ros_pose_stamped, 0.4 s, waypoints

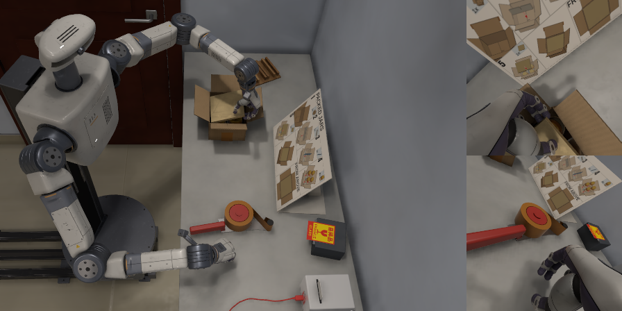R 606 -182 65, -1 0 -100, 50 87 0, 31, tips 15 24 124, 24 70 126, 6 69 125, -10 41 66, -21 39 59. L 505 393 157, -45 -16 -88, -84 -25 48, 34, tips 15 -23 125, 23 -71 125, 6 -72 125, -10 -40 66, -21 -39 59. Base. Camera 745 -789 1550, -12 57 -81, 95 30 7
right_pose: {position: {x: 0.6064, y: -0.1823, z: 0.0650}, orientation: {x: -0.260, y: -0.966, z: 0.001, w: 0.004}}
right_gripper: {position: 0.0305}
right_thumb: {thumb_x: 0.0150, thumb_y: 0.0238, thumb_z: 0.1244}
right_index: {index_x: 0.0235, index_y: 0.0696, index_z: 0.1257}
right_middle: {middle_x: 0.0063, middle_y: 0.0692, middle_z: 0.1252}
right_ring: {ring_x: -0.0100, ring_y: 0.0407, ring_z: 0.0664}
right_little: {little_x: -0.0211, little_y: 0.0395, little_z: 0.0594}
left_pose: {position: {x: 0.5050, y: 0.3925, z: 0.1567}, orientation: {x: 0.778, y: -0.577, z: -0.139, w: 0.206}}
left_gripper: {position: 0.0337}
left_thumb: {thumb_x: 0.0147, thumb_y: -0.0226, thumb_z: 0.1249}
left_index: {index_x: 0.0232, index_y: -0.0709, index_z: 0.1248}
left_middle: {middle_x: 0.0057, middle_y: -0.0717, middle_z: 0.1248}
left_ring: {ring_x: -0.0097, ring_y: -0.0404, ring_z: 0.0658}
left_little: {little_x: -0.0215, little_y: -0.0393, little_z: 0.0593}
base: {forward: 0.0000, left: 0.0000, turn_left: 0.000}

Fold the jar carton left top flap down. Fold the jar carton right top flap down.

right_pose: {position: {x: 0.6074, y: -0.1817, z: 0.0642}, orientation: {x: -0.260, y: -0.966, z: 0.001, w: 0.000}}
right_thumb: {thumb_x: 0.0150, thumb_y: 0.0237, thumb_z: 0.1243}
right_index: {index_x: 0.0243, index_y: 0.0701, index_z: 0.1257}
right_middle: {middle_x: 0.0063, middle_y: 0.0691, middle_z: 0.1252}
right_ring: {ring_x: -0.0100, ring_y: 0.0406, ring_z: 0.0659}
right_little: {little_x: -0.0208, little_y: 0.0395, little_z: 0.0595}
left_pose: {position: {x: 0.5316, y: 0.3891, z: 0.2473}, orientation: {x: 0.767, y: -0.592, z: -0.140, w: 0.202}}
left_thumb: {thumb_x: 0.0146, thumb_y: -0.0221, thumb_z: 0.1244}
left_middle: {middle_x: 0.0058, middle_y: -0.0723, middle_z: 0.1252}
left_ring: {ring_x: -0.0098, ring_y: -0.0405, ring_z: 0.0652}
left_little: {little_x: -0.0213, little_y: -0.0393, little_z: 0.0594}
